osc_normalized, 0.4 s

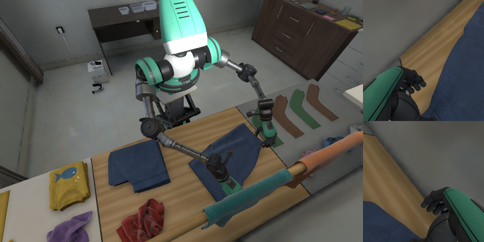R 740 -148 883, 17 3 -99, 96 23 17, 62, tips 15 8 124, 21 85 125, 4 85 125, -13 86 122, -27 87 109. L 610 198 883, 0 -1 -100, -97 25 0, 62, tips 15 -8 124, 21 -85 126, 4 -85 125, -12 -86 122, -28 -88 109. Base. Camera 778 -476 1738, -50 34 -80, 55 83 1

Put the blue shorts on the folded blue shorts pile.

[-0.161, 0.213, 0.082, -0.040, 0.077, 0.307, -0.30, 0.000, 0.000, 0.000, 0.000, 0.000, 0.000, 0.000, 0.000, 0.000, 0.000, 0.000, 0.000, 0.000, 0.000, 0.000, -0.221, -0.270, 0.088, 0.007, -0.010, -0.368, -0.29, 0.000, 0.000, 0.000, 0.000, 0.000, 0.000, 0.000, 0.000, 0.000, 0.000, 0.000, 0.000, 0.000, 0.000, 0.000, 0.000, 0.000, 0.000]
